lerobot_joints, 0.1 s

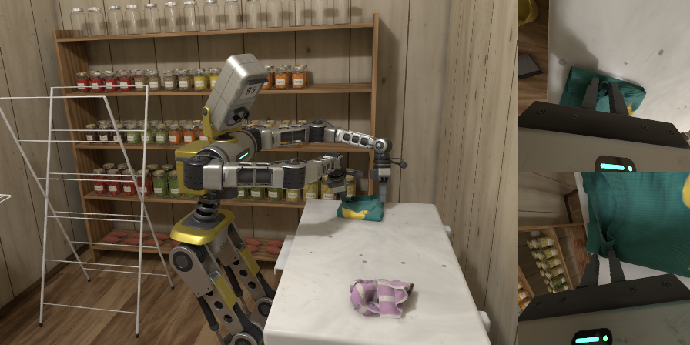R joints 85 -20 -95 59 -92 53 -112, 419 283 895, 10 53 -85, 21 -84 -50, 18. L joints 92 44 -99 62 -71 76 29, 570 290 895, 7 -27 -96, 23 -93 28, 20. Torso joints 369. Base. Camera 724 -1401 1535, -35 89 -30, 93 36 -4
{"right_j1.pos": 85.1, "right_j2.pos": -19.6, "right_j3.pos": -94.7, "right_j4.pos": 58.8, "right_j5.pos": -91.9, "right_j6.pos": 52.7, "right_j7.pos": -112.0, "right_grip.pos": 17, "left_j1.pos": 91.7, "left_j2.pos": 44.0, "left_j3.pos": -99.0, "left_j4.pos": 62.2, "left_j5.pos": -71.2, "left_j6.pos": 75.5, "left_j7.pos": 29.1, "left_grip.pos": 18, "t1.pos": 368.5, "forward.pos": 0.0, "left.pos": 0.0, "turn_left.pos": 0.0}

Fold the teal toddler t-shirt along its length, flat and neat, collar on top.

{"right_j1.pos": 85.7, "right_j2.pos": -19.3, "right_j3.pos": -94.3, "right_j4.pos": 59.5, "right_j5.pos": -92.0, "right_j6.pos": 52.7, "right_j7.pos": -111.4, "right_grip.pos": 17, "left_j1.pos": 92.4, "left_j2.pos": 44.2, "left_j3.pos": -99.0, "left_j4.pos": 62.3, "left_j5.pos": -71.5, "left_j6.pos": 76.2, "left_j7.pos": 29.1, "left_grip.pos": 18, "t1.pos": 368.6, "forward.pos": 0.0, "left.pos": 0.0, "turn_left.pos": 0.0}
